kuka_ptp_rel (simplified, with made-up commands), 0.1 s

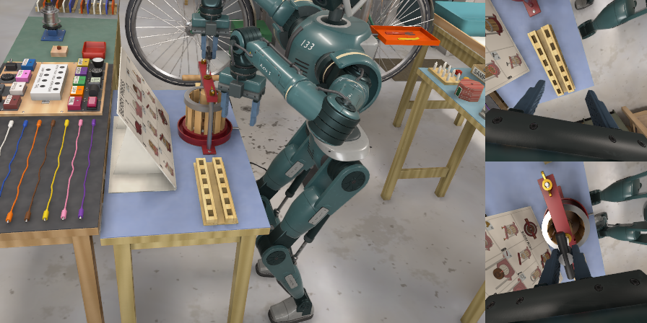R joints 121 34 -97 110 -62 92 -10, 378 -102 290, 0 0 -100, -99 10 0, 21. L joints 110 61 -87 124 111 -101 -59, 344 230 261, -1 0 -100, -82 57 0, 70. Torso joints 388. Base. Camera 599 1235 872, -22 -78 -59, -98 20 9

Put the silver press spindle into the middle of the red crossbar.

R: GRIP(0.3)
